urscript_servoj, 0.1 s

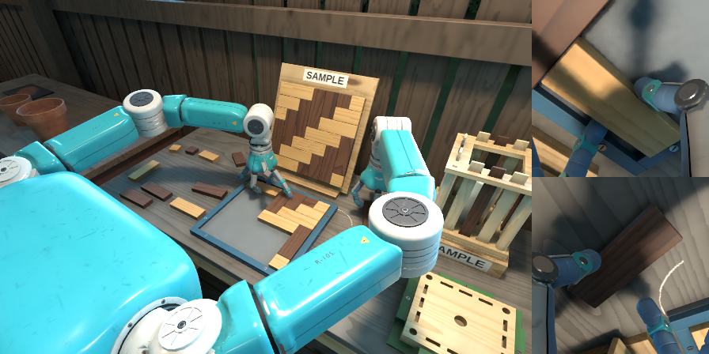R joints 96 51 -80 61 100 -90 -83, 611 -296 46, 0 1 -100, -37 93 0, 42, tips 0 -28 124, 96 0 108, 0 28 123, -94 0 111. L joints 105 22 -83 65 -77 84 -113, 527 -4 27, 0 -2 -100, -100 -5 0, 32, tips 0 23 124, 89 0 114, 0 -23 124, -88 0 115. Torso joints 292. Base. Camera -4 -446 588, 62 50 -60, 61 -79 -4
servoj([1.6701, 0.8962, -1.3952, 1.0572, 1.7478, -1.5722, -1.4421]) # right
rq_move(170) # right
set_thumb([0.000, -0.028, 0.124]) # right
set_index([0.096, 0.000, 0.108]) # right
set_middle([0.000, 0.028, 0.123]) # right
set_ring([-0.094, 0.000, 0.111]) # right
servoj([1.8326, 0.3802, -1.4499, 1.1341, -1.3377, 1.4682, -1.9771]) # left
rq_move(191) # left
set_thumb([0.000, 0.023, 0.124]) # left
set_index([0.089, 0.000, 0.114]) # left
set_middle([0.000, -0.023, 0.124]) # left
set_ring([-0.088, 0.000, 0.115]) # left
set_torso([0.292])
set_base([0.000, 0.000, 0.0000])

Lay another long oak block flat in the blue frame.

servoj([1.6695, 0.8975, -1.3950, 1.0576, 1.7480, -1.5718, -1.4430]) # right
set_index([0.095, 0.000, 0.109]) # right
set_middle([0.000, 0.027, 0.123]) # right
set_ring([-0.097, 0.000, 0.108]) # right
servoj([1.8153, 0.4019, -1.4377, 1.1619, -1.3376, 1.4368, -1.9739]) # left
rq_move(221) # left
set_thumb([0.000, 0.022, 0.124]) # left
set_index([0.088, 0.000, 0.114]) # left
set_middle([0.000, -0.021, 0.124]) # left
set_ring([-0.089, 0.000, 0.114]) # left
